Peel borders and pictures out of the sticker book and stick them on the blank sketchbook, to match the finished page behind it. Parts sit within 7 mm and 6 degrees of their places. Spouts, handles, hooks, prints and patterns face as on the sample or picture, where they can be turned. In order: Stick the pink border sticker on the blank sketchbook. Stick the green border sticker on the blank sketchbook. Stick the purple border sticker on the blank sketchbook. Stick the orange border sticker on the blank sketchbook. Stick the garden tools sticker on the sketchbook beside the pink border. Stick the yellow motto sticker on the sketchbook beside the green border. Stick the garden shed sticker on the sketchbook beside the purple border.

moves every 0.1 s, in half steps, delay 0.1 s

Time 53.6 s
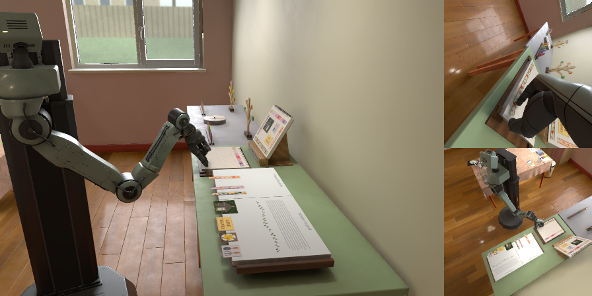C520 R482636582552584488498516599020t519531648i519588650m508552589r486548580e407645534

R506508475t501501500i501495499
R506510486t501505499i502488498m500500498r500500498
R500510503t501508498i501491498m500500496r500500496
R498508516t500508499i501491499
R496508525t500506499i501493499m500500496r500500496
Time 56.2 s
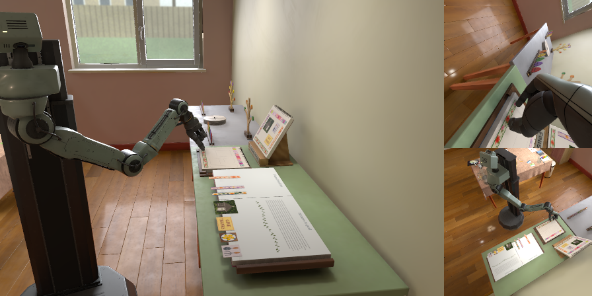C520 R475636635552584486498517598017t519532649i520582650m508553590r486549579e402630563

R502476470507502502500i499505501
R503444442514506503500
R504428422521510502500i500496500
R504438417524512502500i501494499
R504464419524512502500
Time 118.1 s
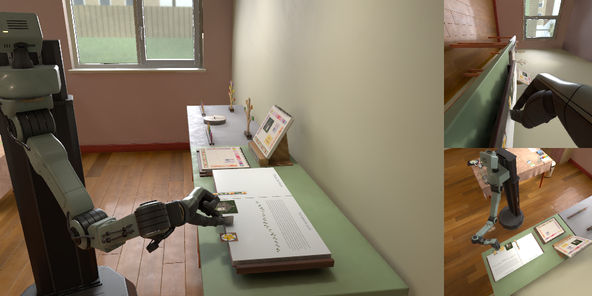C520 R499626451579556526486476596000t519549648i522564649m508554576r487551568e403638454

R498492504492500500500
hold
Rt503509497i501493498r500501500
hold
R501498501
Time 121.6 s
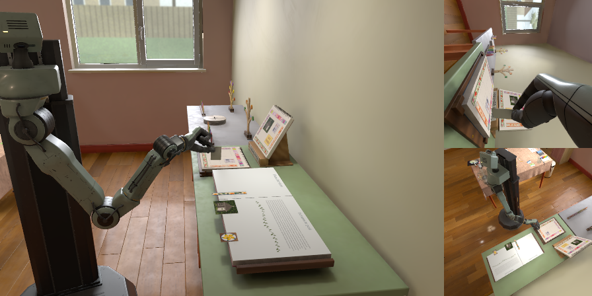C520 R489616579580550533495451587000t519549648i522564650m508554575r486552568e390661517

R494508572507500499500
R494510569506500500500
R495514565506502500500
R495518559506502500500
R496520545
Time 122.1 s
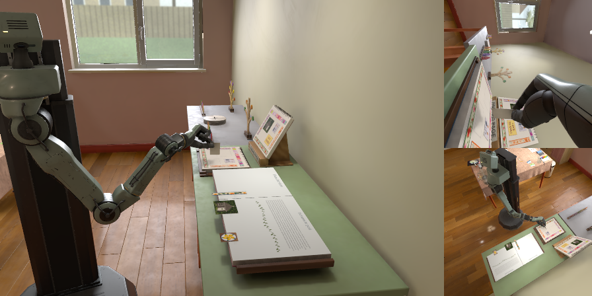C520 R488619596581548534497447584000t519549648i522564650m508554575r486552568e388661523

R498520530503500500500
R498522513501500499500
R499524501499498499500
R500522494496498498500
R502522490494500500500
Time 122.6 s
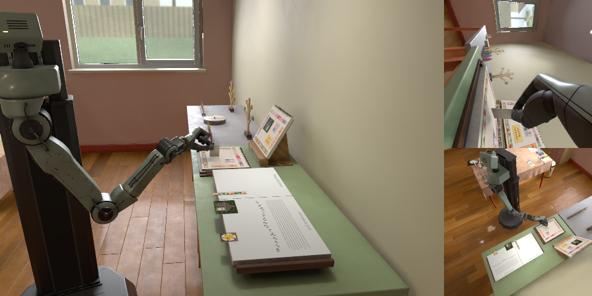C520 R487625603581548535496446584000t519549648i522564650m508554575r486552568e384663524

R502520487490500501500
R503518486487500501500
R503512486486500500500
R500510486487500501500
R500506492493500501500
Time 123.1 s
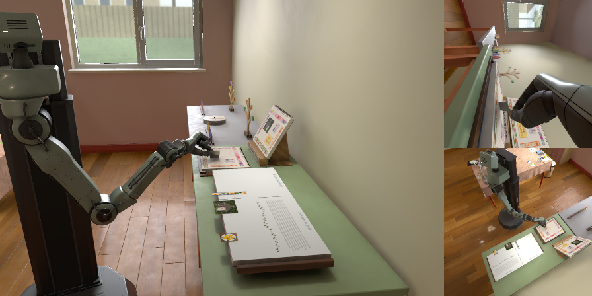C520 R488630600581551530496454589000t519549648i522564650m508554575r486552568e384663524

Rt503509497
hold
hold
R500506497492500500500
R502512493486500500500
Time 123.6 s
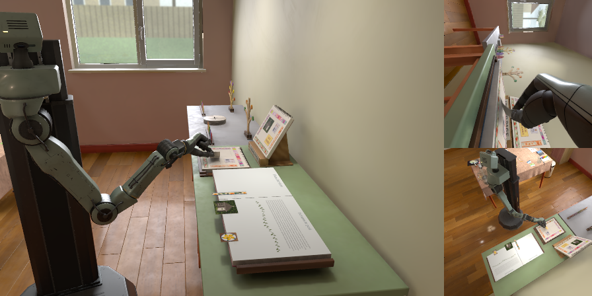C520 R488631599581552528496457590000t520549648i522564650m508554575r486552568e385663524

R500516492483500500500
R502518490480500499500
R500516492480500499500
R502512493483500500500
R500506497
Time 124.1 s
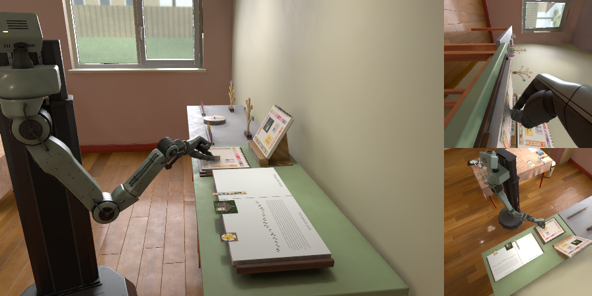C520 R488636596581555519496473596000t520549648i522564650m508554575r486552568e386662525

hold
hold
hold
R499500501487500501500
R498502504473498501500t503506498i501495498
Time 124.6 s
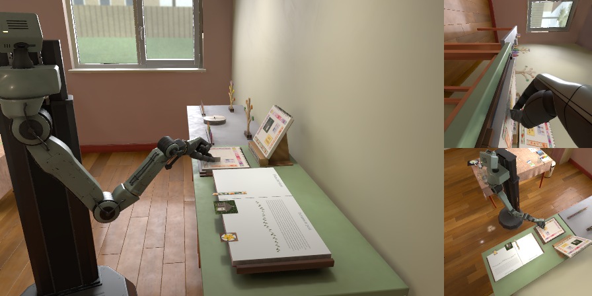C520 R488636596581556518496475597000t520549648i522564650m508554575r486552568e386661525

R498502507469500499500t502505498i500496498m500500501
R500504506472500499500t502504499i500497499r500500501
R498506504476500501500m500500502r500499502
R500512503482500501500t502503499i500497499m500499503
R501516501484500501500r500499502
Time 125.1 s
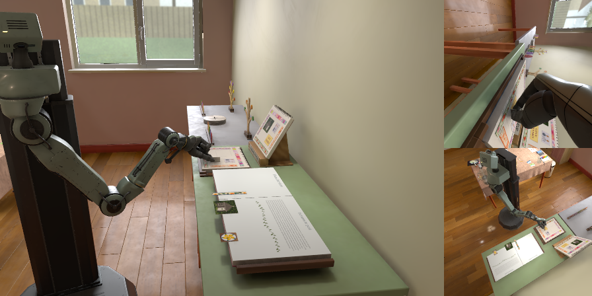C520 R488637597582558504495500600000t520549648i522565650m508554577r487551568e391657532

R501518501487500501500t503502500m500499503r500499502
Ri500497499
R501518499t503501500r500500502
Rm500500501r500500501
hold
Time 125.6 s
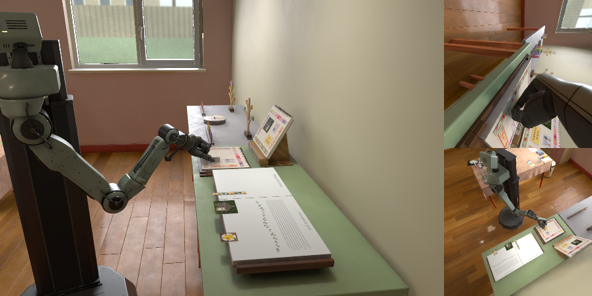C520 R488637597582557499495508600000t519549648i522566650m508553580r487550572e392656534

Rt502501500i500498500
R502518496t501501500i500499500
R500518494t499500500i500501500m500500499
R502518493t500499500
R500516492i500501499
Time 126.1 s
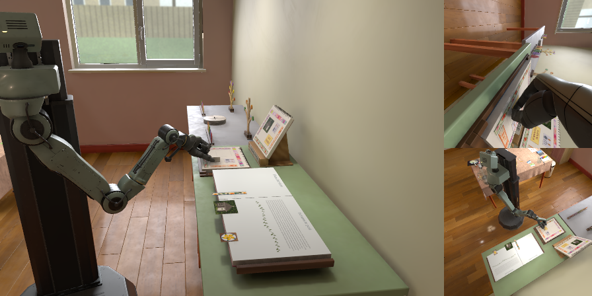C520 R488638596582557499495508600000t519549648i522567651m508553581r487550572e391656533

R500516489t500498500
R500516489500500503500t500497500i500501499
R502516487t500492500i500504499m500500503r500499502
R500516486t499486500i499507499m500500506r500499505
R500516486t499481500i499511499m500500506r500499506
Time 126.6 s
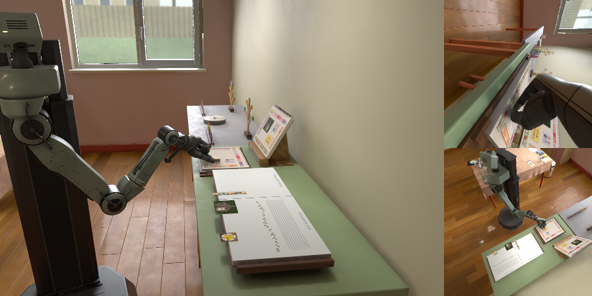C520 R488638595582557501495506600000t521545648i521574650m508553582r487549573e391657532

R499516487t497480500i499510500m500499504r500499505
R497514489498502504500t498489500i499509500m500500503
R500514494t500501500
R500514497m500500502r500500501
Rt500504501i500501501
